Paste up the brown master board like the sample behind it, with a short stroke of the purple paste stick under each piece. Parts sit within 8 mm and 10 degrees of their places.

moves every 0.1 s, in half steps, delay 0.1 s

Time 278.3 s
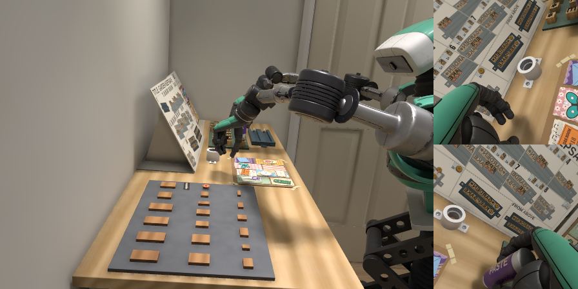C517 R532587600503600498401503513024t515525625i524565625m506564625r490543556l478542551e638544615 L515595536500600499581500441021t515470623i524434625m506434624r490460565l479461559e554530440

R505506431500490500500 L481498458500464500500
R506510424500488500500 L481500455499464501500
R508514425500488500500 L480500454499466501500
R507516434500490500500 L480500454500466500500e505492487
R505520444499492499500e489500494 L478500449500464500500e508490488
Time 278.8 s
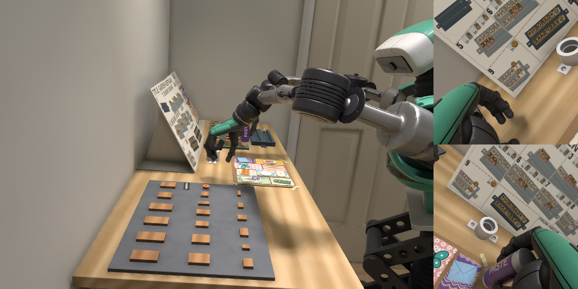C517 R533590581503600498400503504024t515525625i524565625m506564625r490543556l478542551e635545614 L509595524500600499596500471028t515475624i523431625m506431625r490460566l479461560e555529436

R505524461497494500500e490502495 L476500444497464500500
R501526475e496504498 L473500441499466501500
R502528487500498500500 L473506438500472500500
R500522494 L473508441500482500500
R500516500t502509498 L477510448
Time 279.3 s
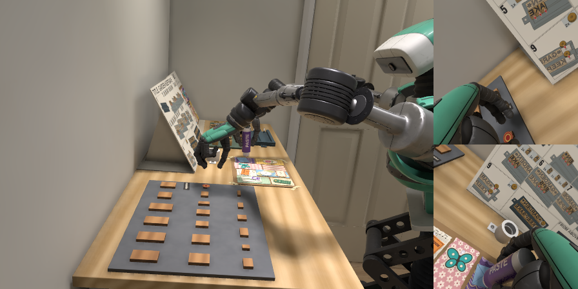C517 R533597575503600498400503500024t515525625i524565625m506564625r490543556l478542551e633546613 L502597508500600499600499498029t515475624i523431625m506431625r490460566l479461560e556529429

R500514500 L483514461497498500500
R501512501 L492516480
R500508500 L497516494500500500500
R500506500t501511497
R501504499
